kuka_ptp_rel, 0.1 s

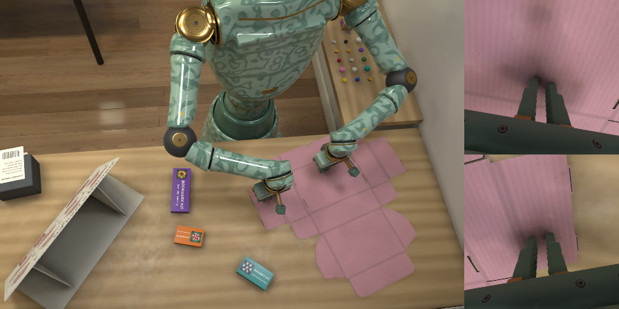R joints 71 28 -84 90 99 -102 -92, 485 -128 15, 0 -1 -100, 8 -100 1, 14. L joints 68 27 -82 97 97 -106 -73, 448 98 15, 0 0 -100, 8 -100 0, 13. Torso joints 330. Base. Camera 815 -451 1243, -38 20 -91, 33 94 7

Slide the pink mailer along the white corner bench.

R: PTP_REL {A1 -0.21, A2 0.99, A3 0.25, A4 0.65, A5 -0.27, A6 0.42, A7 -0.05}
R: GRIP(13.7)
L: PTP_REL {A1 0.27, A2 -1.00, A3 -0.22, A4 -0.89, A5 0.46, A6 -0.42, A7 -0.11}
L: GRIP(13.9)
